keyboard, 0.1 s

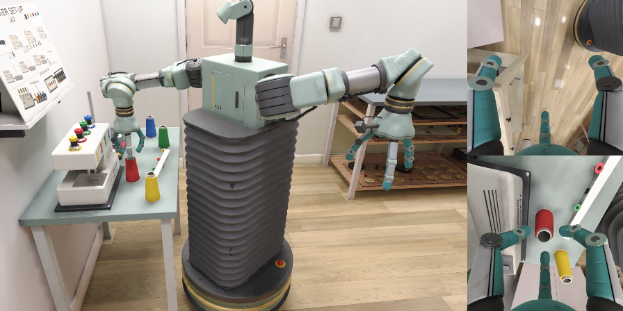R -371 574 1113, 0 100 0, 98 0 -22, 54, tips 0 -35 147, 30 17 146, -31 18 146. L 377 388 711, 0 100 0, -73 0 68, 142, tips 0 82 147, 71 -41 147, -71 -41 147. Base. Camera 698, 2 46 89, 100 -3 0

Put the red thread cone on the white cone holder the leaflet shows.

R> a1 f8 x1
